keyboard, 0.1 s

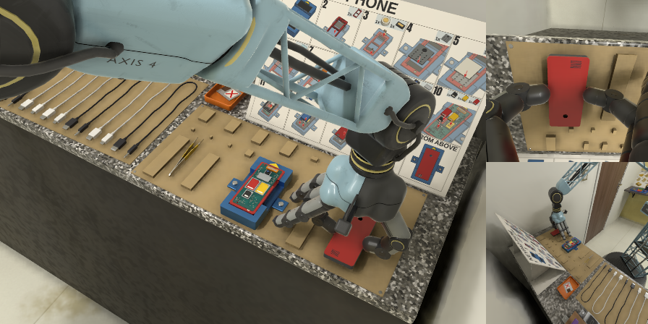R 173 647 450, 0 100 0, -85 0 52, 41, tips 0 -34 158, 30 111 168, 0 31 160, -30 111 167. Base. Camera 673, 0 72 69, 100 0 0

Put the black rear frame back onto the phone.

> r7 x15
